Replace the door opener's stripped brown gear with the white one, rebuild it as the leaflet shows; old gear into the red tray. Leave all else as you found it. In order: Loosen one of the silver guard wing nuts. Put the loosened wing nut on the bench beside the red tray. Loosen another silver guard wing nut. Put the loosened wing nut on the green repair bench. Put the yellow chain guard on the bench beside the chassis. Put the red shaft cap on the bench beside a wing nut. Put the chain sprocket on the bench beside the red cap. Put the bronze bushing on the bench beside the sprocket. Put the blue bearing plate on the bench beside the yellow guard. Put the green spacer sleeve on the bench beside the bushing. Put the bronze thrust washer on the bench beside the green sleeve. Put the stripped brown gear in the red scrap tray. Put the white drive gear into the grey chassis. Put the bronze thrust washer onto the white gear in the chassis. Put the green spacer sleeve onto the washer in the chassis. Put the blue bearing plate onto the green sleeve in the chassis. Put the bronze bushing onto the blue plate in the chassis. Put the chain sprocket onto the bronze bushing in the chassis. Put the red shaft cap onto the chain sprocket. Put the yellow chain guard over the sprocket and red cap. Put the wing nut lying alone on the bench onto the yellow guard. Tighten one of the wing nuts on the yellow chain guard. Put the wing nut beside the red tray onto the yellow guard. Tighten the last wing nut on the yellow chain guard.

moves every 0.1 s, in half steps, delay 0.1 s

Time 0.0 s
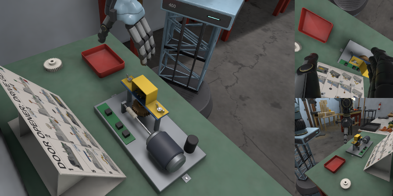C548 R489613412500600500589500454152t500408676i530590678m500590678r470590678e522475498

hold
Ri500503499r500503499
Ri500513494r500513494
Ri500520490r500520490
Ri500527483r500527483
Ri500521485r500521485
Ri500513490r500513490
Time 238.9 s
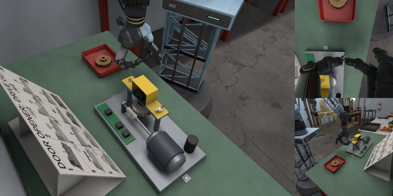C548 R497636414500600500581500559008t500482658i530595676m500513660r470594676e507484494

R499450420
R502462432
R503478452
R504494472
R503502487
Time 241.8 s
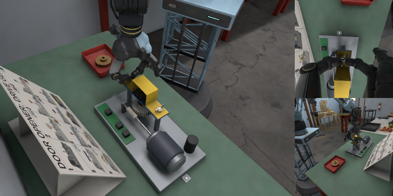C548 R495631392500600500579500561008t500482658i530595676m500513660r470594676e503491483

R500500500
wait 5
R500502500t500506497m500490495
R500504500t500503499m500495498
Rt500499500m500500501
Rm500501500
Rt500499500
R498504499t500498500m500502500
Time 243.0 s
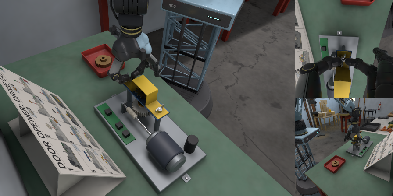C548 R495631392500600500579500561009t500482658i530595676m500513660r470594676e503491482

Rt500497500i500502499m500504500r500502499
R500502500t500494500i500507497m500508501r500507497
R502502501t500492500i500516491m500512501r500515492
R505502503497500503500t500490501i500517490m500512500r500521488
R503502503496500507500t500489500i500516489m500510499r500519488
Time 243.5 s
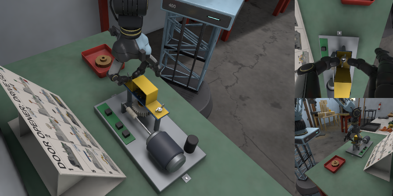C548 R495632392500600500579500561022t500476658i530602673m500521660r470601673e502491482

R505504505494500510500t500489502i500514490m500510500r500514490
R505506503492500510500t500488508i500511492m500510506r500508493
R505506503492500510500t500489512m500510511r500505496
R503504505492500510500t500488515i500502498m500511514
R505504505492500510500t500491511i500501499m500505511r500501499
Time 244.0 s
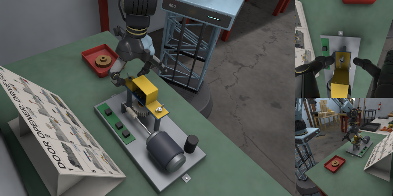C548 R496633392493600494579509561056t500459665i530624658m500539666r470623658e508488483

R507500504492500510500t500496506i500502498m500504507
R507498504492500510500t500499502i500503497r500501499
R508498506492500510500r500504496
R508496506492500510500
R508498508492500510500i500504496
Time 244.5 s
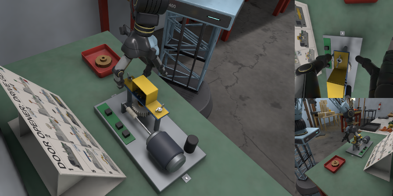C548 R497634393484598488577520560073t500450677i530622659m500547678r470622659e516484483

R508498506492500510500r500504496
R510500508492500510500
R508498506492500510500
R508498506494500508500
R504498507495500505500
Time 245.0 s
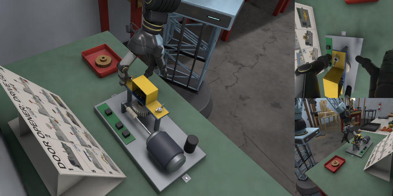C548 R499633395476595481575531558072t500451676i530622659m500547678r470622660e525480483

R498500515
R495500528
R501500537
R511498536
R524500531
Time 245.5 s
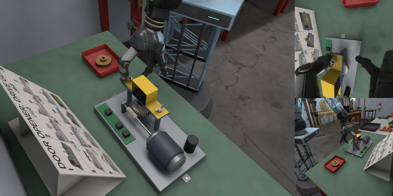C548 R499633400473594479574534557072t500451676i530622659m500547678r470622660e529477486

R534502521
R539500509t500503500
R538500497
R527500493t500504499
hold
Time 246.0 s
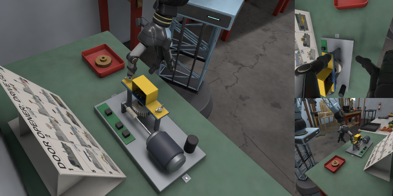C548 R506633405473594479575534557074t500449676i530622659m500547678r470622660e534475487

Rt500501500
hold
hold
hold
R507500488
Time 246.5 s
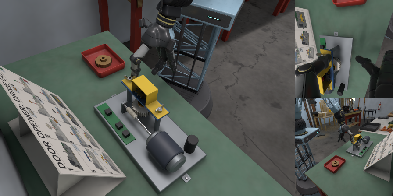C548 R508633404473594479574534557072t500452676i530622659m500547678r470622660e535475487

R514500474
R510500465
R499500461t500499500
R483500465
R474500471t500498500
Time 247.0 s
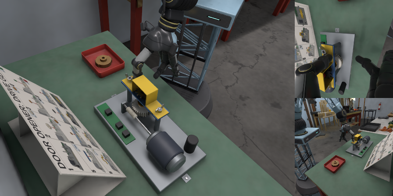C548 R510633398473594479575534557071t500453676i530622659m500547678r470622660e533477483

R465500482t500497500
R461500493t500496500
R461502510
R468500522
R479500532
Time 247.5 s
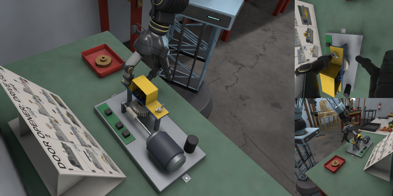C548 R502633394473594479574534558072t500452676i530622659m500547678r470622660e529479482

R493500537
R507500537
R519498536
R529500528t500502500
R537500516t500503500
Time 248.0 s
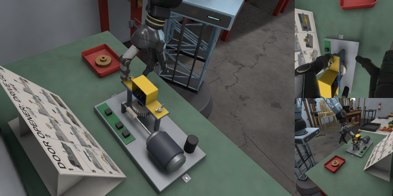C548 R501633403473594479574534558076t500448676i530622659m500547678r470622660e531476487

R541500500t500504500
R538500489t500505500
R533500473t500505500
R522500464
R505500462t500501500
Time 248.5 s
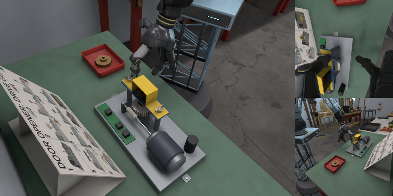C548 R509633403473594479575534557072t500451676i530622659m500547678r470622660e535475486

R490500461t500499500
R477500466t500498500
R467500475t500497500
R460500489
R461500501t500496500
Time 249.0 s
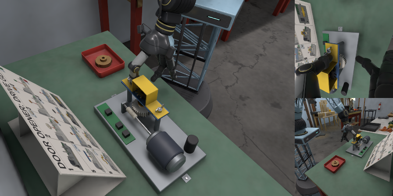C548 R506633394473594479575534557069t500454676i530622659m500547678r470622660e531478481

R467500516
R474500527t500496500
R486500536
R499500539
R513500538
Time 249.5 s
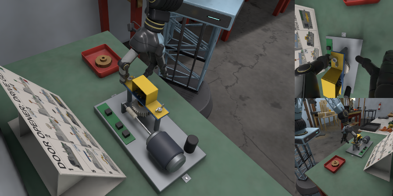C548 R499633398473594479574534558074t500449676i530622659m500547678r470622660e529478484

R522500532t500501501
R519500518t500503501
Rt500505500
R502500501
Rt500506500
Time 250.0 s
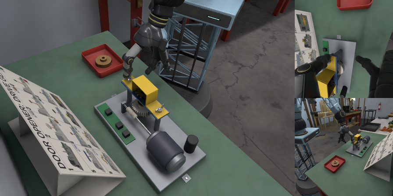C548 R502633404473594479574534557076t500447676i530622659m500547678r470622660e532476487

R504500501t500506500
R517500502
R531500501
R537498493t500504499
R535500481t500504499
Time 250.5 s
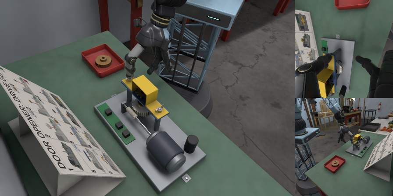C548 R505633405473594479575534557072t500451676i530622659m500547678r470622660e534475487

R521500470
R512500464t500501500
R495500464t500499500
R483500465t500497500
R471502472t500496500
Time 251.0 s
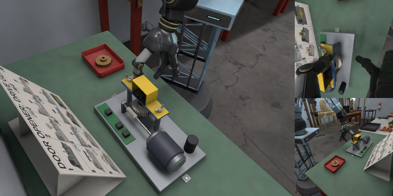C548 R510633398473594479575534557067t500456675i530622659m500547678r470622660e534477483

R465500482t500495501
R462500495t500494501
R463500509t500494501
R468500522
R479500532t500496500
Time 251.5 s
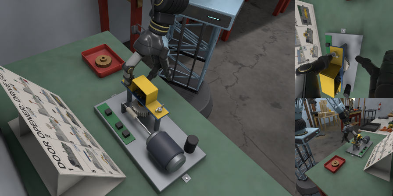C548 R502634394473594479574534558071t500452676i530622659m500547678r470622660e529479482

R493500539
R508500539
R521500534t500501500
R529500528
R537500516t500504500
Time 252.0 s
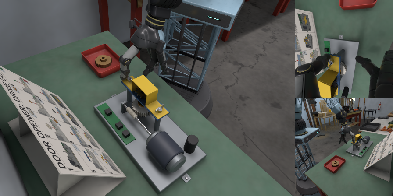C548 R501633403473594479574534558077t500447676i530622659m500547678r470622660e531476486

R539498501t500505500
R538500487t500506499
R533500473t500506499
R523500461
R505500462t500501500
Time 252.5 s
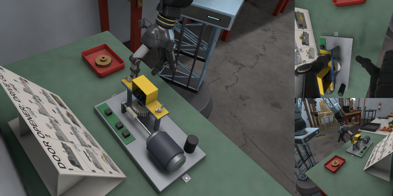C548 R509633403473594479575534557072t500452676i530622659m500547678r470622660e535475485

R489500462
R479502466t500497501
R468500477
R460500489t500495501
R460500504
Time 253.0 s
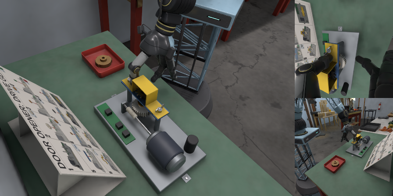C548 R507634394473594479574534558069t500454676i530622659m500547678r470622660e531478481

R466500514t500496500
R476500527t500496500
R486500536
R499500539
R511500536
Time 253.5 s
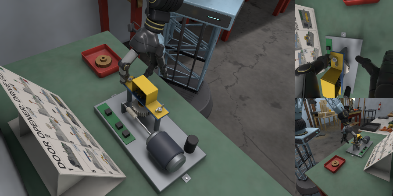C548 R499634398473594479574534558075t500449676i530622659m500547678r470622660e529478484

R512500524t500502500
Rt500503500
Rt500504500
Rt500505500
Rt500506500
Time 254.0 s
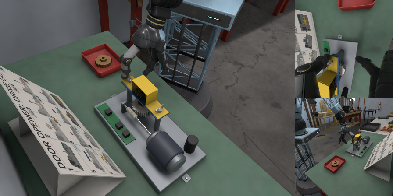C548 R501634403473594479574534557076t500447676i530622659m500547678r470622660e531476486

R503500503
R508500506t500506499
R510500508
R512498505t500505499
R511498503
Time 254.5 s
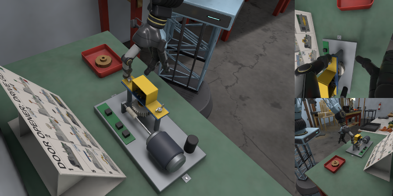C548 R502634404473594479575534557072t500451676i530622659m500547678r470622660e532476487

R513498503
R513500503
R513500503
R515500501
R515498501
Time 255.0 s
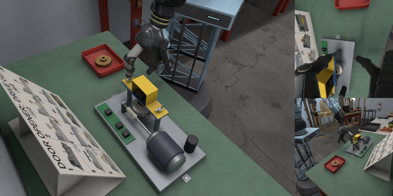C548 R504634405473594479575534557072t500451676i530622659m500547678r470622660e533475487

R500500500500500500500t500504500
R496500501
hold
hold
Rt500501500
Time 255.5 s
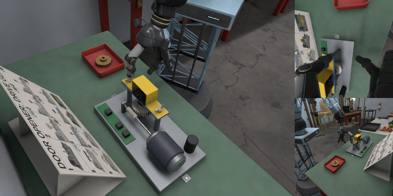C548 R504634405473594479575534557070t500454676i530622659m500547678r470622660e534475487

Rt500499500
hold
R498498500500498502500
R494496501t500499500
R494488501t500498500
R496478501
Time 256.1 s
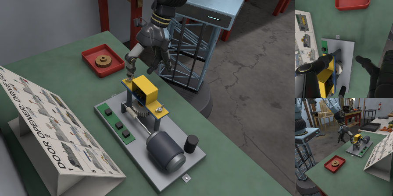C548 R504633405473594479574534558070t500453676i530622659m500547678r470622660e534475487

R498470500
R500468500
R500476500
R500490500
hold
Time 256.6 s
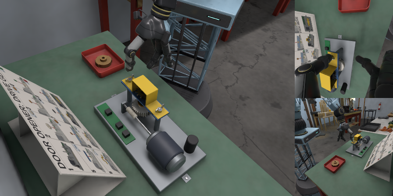C548 R504627405473594479574535558071t500452676i530622659m500547678r470622660e535473492

hold
R507490504501500498500t500499500m500501500
R515480511t500495500m500504500
R526464520503500495500t500492500m500508500
R531452527506500492500t500489500m500510500
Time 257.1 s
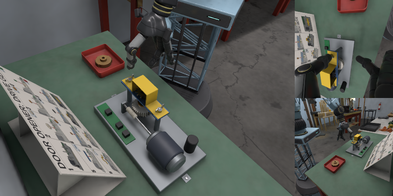C548 R505624407474594480575533558076t500450676i530622659m500549678r470622660e536472495

R539442532506500492500t500488500m500511500
R543436535508500492500t500488500m500511500
R548434538508500490500t500490500m500509500
R546434536508500490500t500494500
R543438535509500487500
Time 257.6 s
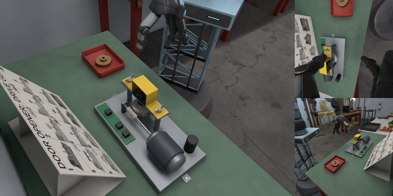C548 R516609415481597485577525559107t500434676i530622659m500564678r470622659e546466509

R543444531509500487500
R533462525
R523482519
R513494509
hold
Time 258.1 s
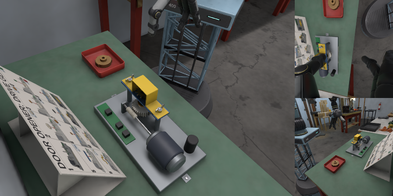C548 R525599422486598489578518560110t500433676i530622659m500566678r470622659e560463520

R500500500
hold
hold
hold
hold
